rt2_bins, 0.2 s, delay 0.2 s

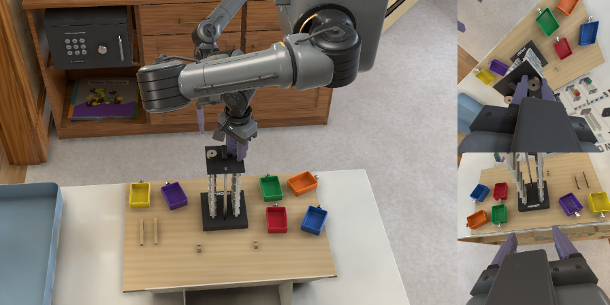R 244 -131 156, -4 71 -71, 100 7 0, 74. L 205 72 259, 0 0 -100, -66 76 0, 26. Base. Camera 352 1223 1449, -8 -69 -72, -100 9 1

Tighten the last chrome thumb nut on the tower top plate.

0 128 128 128 128 128 128 54 128 128 128 129 129 47 212 128 128 128
